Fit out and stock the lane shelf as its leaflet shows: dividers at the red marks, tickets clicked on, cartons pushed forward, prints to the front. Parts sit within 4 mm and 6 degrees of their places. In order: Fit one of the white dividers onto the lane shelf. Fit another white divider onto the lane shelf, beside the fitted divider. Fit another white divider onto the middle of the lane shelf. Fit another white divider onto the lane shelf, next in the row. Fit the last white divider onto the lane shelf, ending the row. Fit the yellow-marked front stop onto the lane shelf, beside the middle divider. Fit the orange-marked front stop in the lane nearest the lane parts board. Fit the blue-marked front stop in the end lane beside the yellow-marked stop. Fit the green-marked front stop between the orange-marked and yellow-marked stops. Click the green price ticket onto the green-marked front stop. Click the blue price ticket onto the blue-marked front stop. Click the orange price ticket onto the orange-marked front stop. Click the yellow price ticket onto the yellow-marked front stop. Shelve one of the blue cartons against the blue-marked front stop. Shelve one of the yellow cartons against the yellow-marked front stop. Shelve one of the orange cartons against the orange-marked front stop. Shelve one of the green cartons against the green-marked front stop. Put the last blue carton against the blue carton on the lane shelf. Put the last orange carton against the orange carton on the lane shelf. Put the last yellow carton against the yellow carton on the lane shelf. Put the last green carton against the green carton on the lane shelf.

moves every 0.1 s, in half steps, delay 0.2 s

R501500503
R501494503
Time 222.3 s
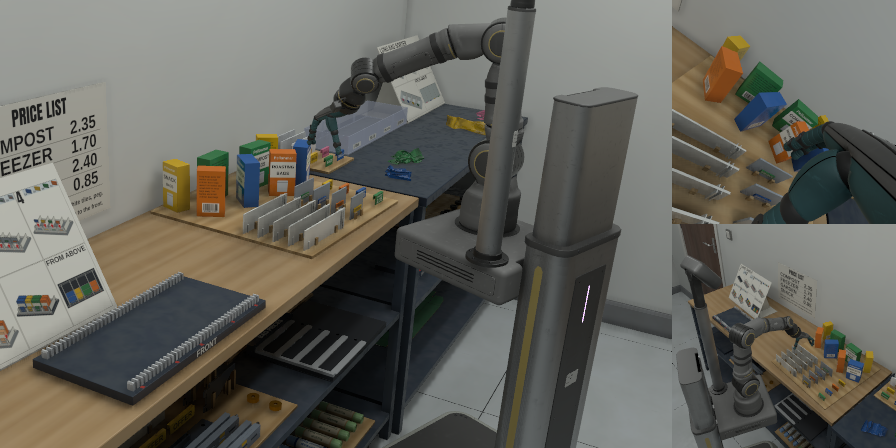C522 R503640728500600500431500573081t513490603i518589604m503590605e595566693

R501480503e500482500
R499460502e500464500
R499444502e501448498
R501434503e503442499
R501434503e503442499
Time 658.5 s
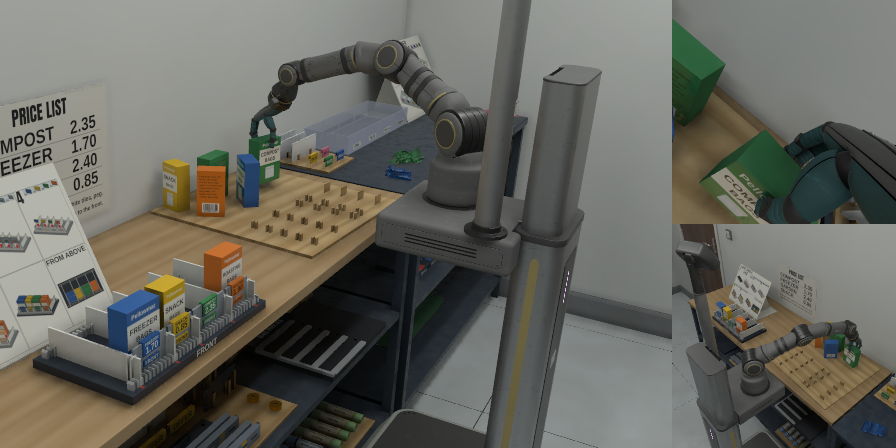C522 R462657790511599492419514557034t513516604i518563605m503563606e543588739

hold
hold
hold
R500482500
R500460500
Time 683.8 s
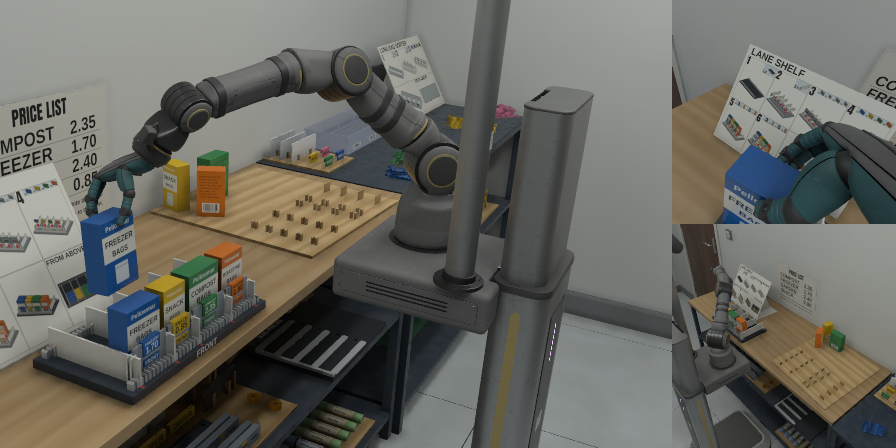C522 R420625551493588453408513538034t513514604i518561605m504561605e509574615

R493512506497502497500t503524494i499486497
R485526509497506492500
R480548511495506491500
R483566510495506491500
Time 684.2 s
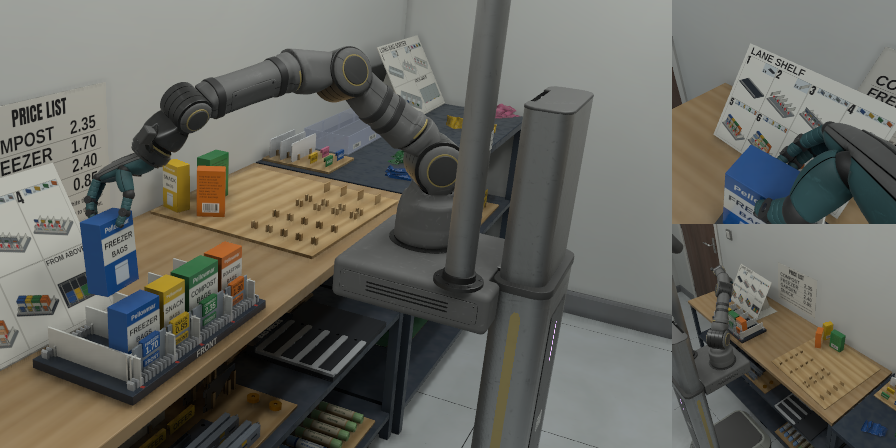C522 R419626552493588453409514539034t513514604i518561605m504561605e509575615

R491578507496504494500
R498580506
R501570503
R501554503
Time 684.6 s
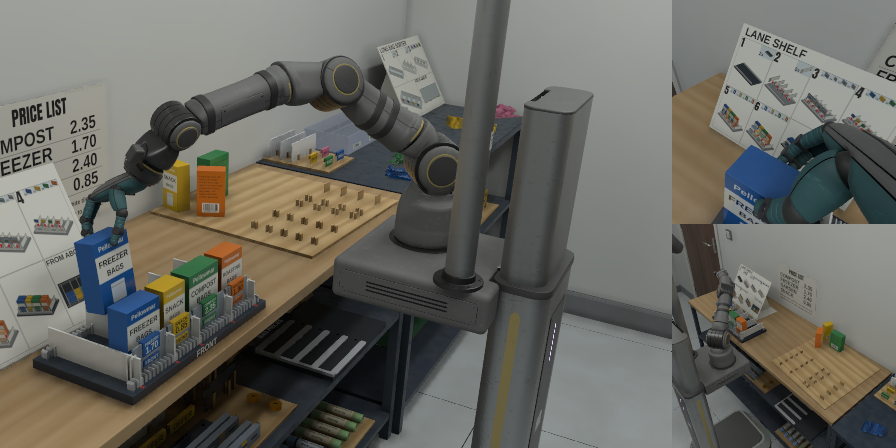C522 R417637553496587451411519541034t514514604i518561605m504561605e505579615

R501542503
R501536503
R501544503
R501554503
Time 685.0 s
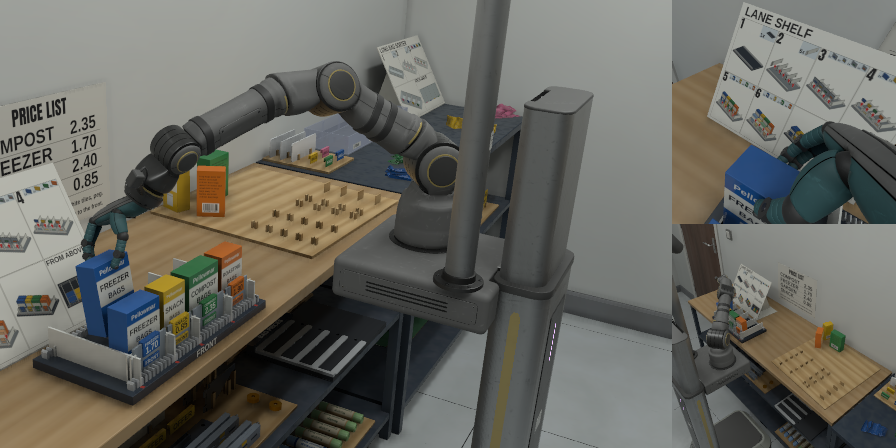C522 R417645553496587451411519541034t514514604i518561605m504561605e504581614

R502558501
R504554502
R506540501
R509528499
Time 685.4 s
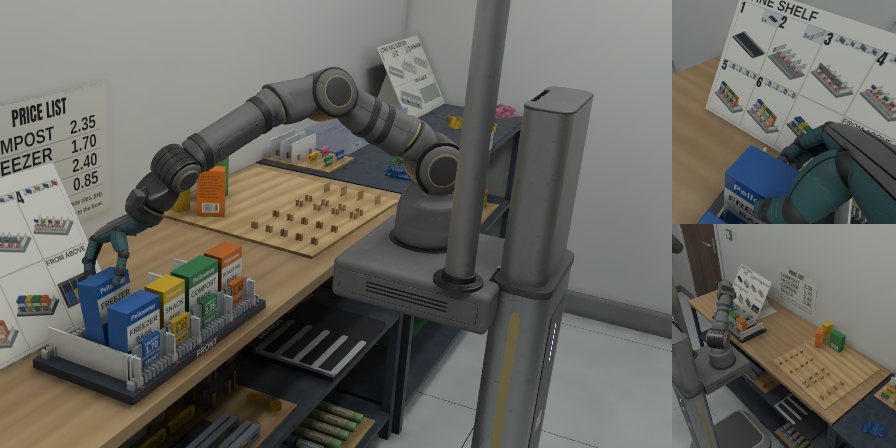C522 R417654553496587451411519541034t514514604i518561605m504561605e503584612

R509518499
R508512497
hold
hold
